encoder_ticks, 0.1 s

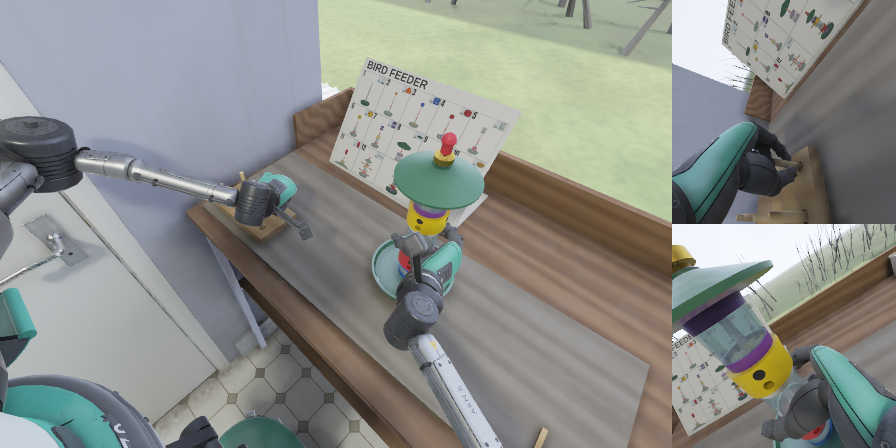R joints 60 39 -78 104 -4 -48 152, 588 -4 1074, 51 76 -39, 83 -56 0, 76, tips 15 1 125, 24 92 125, 7 92 126, -10 41 66, -21 40 59. L joints 79 61 -98 115 24 -87 74, 493 314 999, 4 44 -90, -95 -26 -17, 0, tips 19 -39 124, 19 -61 126, 6 -44 74, -10 -40 66, -22 -39 60. Torso joints 366. Base. Camera 200 -159 1538, 48 47 -74, 69 -73 -1
2726,2487,1157,3234,2005,1498,3781,76,15,1,125,24,92,125,7,92,126,-10,41,66,-21,40,59,2944,2737,938,3353,2324,1064,2891,0,19,-39,124,19,-61,126,6,-44,74,-10,-40,66,-22,-39,60,366,0,0,2048

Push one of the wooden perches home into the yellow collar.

2726,2486,1157,3232,2005,1498,3780,74,15,2,125,24,89,125,7,89,126,-10,40,67,-21,40,59,2944,2737,938,3352,2324,1065,2891,0,19,-44,123,19,-60,125,6,-44,74,-10,-40,66,-21,-39,60,366,0,0,2048
